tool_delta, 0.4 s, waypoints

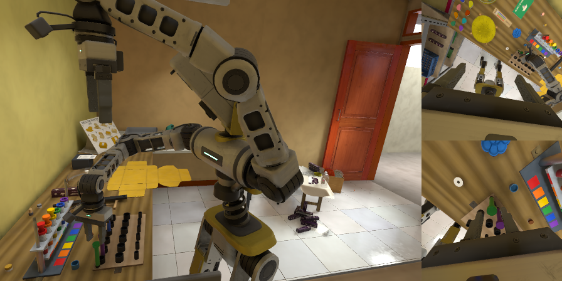R -361 571 692, 0 100 1, -98 -1 22, 40. L -212 81 454, 0 100 0, -56 0 83, 110. Base. Camera 693, 2 27 96, 100 -7 0

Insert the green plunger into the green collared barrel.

R500500521 L500500500 B500500500
